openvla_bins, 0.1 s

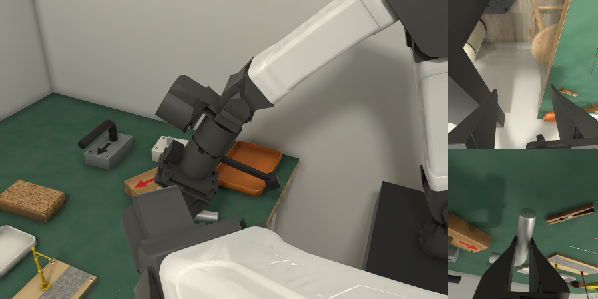R -58 109 718, -51 69 51, -1 59 -81, 18. L 0 242 440, 22 47 85, -93 -15 33, 75. Camera 557, 4 -83 -56

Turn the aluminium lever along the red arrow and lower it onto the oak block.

125 124 128 120 133 149 28 128 128 128 128 128 128 255
